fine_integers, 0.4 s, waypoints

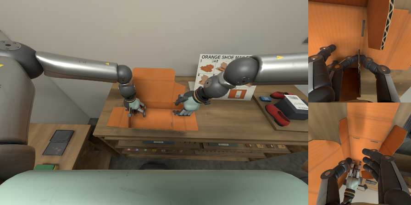R 434 -130 137, 23 35 -91, -96 -8 -27, 26, tips 0 -28 146, 23 15 147, 0 15 147, -23 15 147. L 484 128 21, 5 0 -100, 5 100 1, 0, tips 0 9 145, 23 -65 146, 0 -8 146, -23 -65 147. Base. Head 0 53. Camera 126 -1 596, 60 0 -80, 0 -100 0
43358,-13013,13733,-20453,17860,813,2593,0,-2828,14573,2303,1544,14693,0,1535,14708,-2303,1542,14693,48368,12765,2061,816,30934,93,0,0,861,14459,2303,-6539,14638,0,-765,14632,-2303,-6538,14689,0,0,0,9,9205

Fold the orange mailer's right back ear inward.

44199,-17035,12607,-23352,11355,-787,167,0,-728,13979,2303,623,14397,0,583,14412,-2303,621,14398,48447,12807,968,818,30906,81,0,0,560,14302,2303,-6625,14644,0,-47,14254,-2303,-6474,14687,-2,-6,1,7,9206
